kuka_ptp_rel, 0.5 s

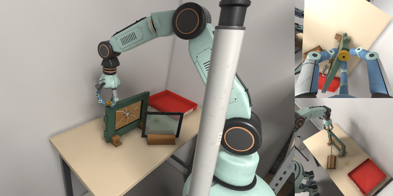R joints -31 26 88 -5 59 22, 452 272 1012, 0 0 -100, 98 20 0, 34, tips 0 -25 146, 22 12 146, -22 13 146. Torso joints 274. Base. Camera -271 521 1450, 75 -47 -46, -48 -87 11

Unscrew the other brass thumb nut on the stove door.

PTP_REL {A1 0.08, A2 0.01, A3 -0.03, A4 0.18, A5 -0.09, A6 63.81}
GRIP(35.8)
SET_thumb({thumb_x 0.0, thumb_y -0.8, thumb_z 0.4})
SET_index({index_x 2.8, index_y 2.3, index_z 2.0})
SET_middle({middle_x -2.9, middle_y 0.9, middle_z 1.9})
